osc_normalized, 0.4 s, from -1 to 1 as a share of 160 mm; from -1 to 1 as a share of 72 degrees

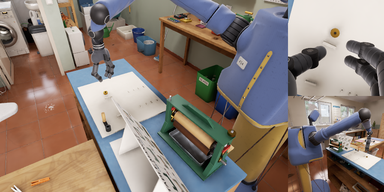R 813 -354 1022, -1 -1 -100, -80 -60 1, 33, tips 0 -29 176, 15 27 178, -15 27 178. Base. Camera 831 579 1595, -21 -75 -62, -96 27 0

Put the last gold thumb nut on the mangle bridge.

[0.027, -0.031, -0.246, 0.001, -0.004, -0.030, 0.57, 0.000, 0.000, 0.000, 0.000, 0.000, 0.000, 0.000, 0.000, 0.000, 0.000, 0.000, 0.000]
